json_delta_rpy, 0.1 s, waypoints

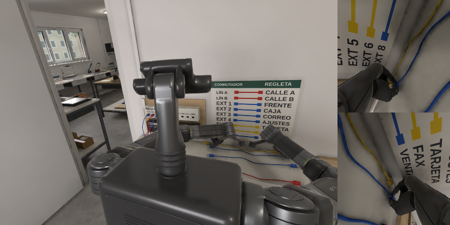R 653 -349 865, 0 -54 -84, 100 0 0, 0, tips 15 38 122, 16 60 124, 7 44 65, -10 41 58, -21 40 53. L 650 22 867, 1 54 -84, -100 1 0, 0, tips 13 -36 124, 16 -59 125, 6 -44 71, -10 -40 63, -21 -39 57. Base. Camera -254 -143 1456, 84 40 -36, 40 -91 -10

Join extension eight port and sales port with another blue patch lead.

{"right": {"position": {"x": -1.2, "y": 0.9, "z": 14.1}, "rotation": {"roll": 0.1, "pitch": 0.4, "yaw": -0.5}, "thumb": {"thumb_x": 5.5, "thumb_y": 31.2, "thumb_z": -16.5}, "index": {"index_x": 6.9, "index_y": -33.4, "index_z": -18.7}, "middle": {"middle_x": 0.0, "middle_y": 0.5, "middle_z": -1.6}, "ring": {"ring_x": -0.1, "ring_y": 0.0, "ring_z": -0.3}, "little": {"little_x": 0.3, "little_y": 0.1, "little_z": 0.0}}, "left": {"position": {"x": -0.3, "y": -1.0, "z": 13.7}, "rotation": {"roll": 0.0, "pitch": 0.1, "yaw": -0.1}, "thumb": {"thumb_x": 5.2, "thumb_y": -25.6, "thumb_z": -10.8}, "index": {"index_x": 5.3, "index_y": 26.6, "index_z": -12.2}, "middle": {"middle_x": 0.0, "middle_y": 0.0, "middle_z": -2.4}, "ring": {"ring_x": 0.0, "ring_y": -0.2, "ring_z": -2.2}, "little": {"little_x": 0.7, "little_y": -0.5, "little_z": -1.6}}, "base": {"forward": 0.0, "left": 0.5, "turn_left": 0.0}}
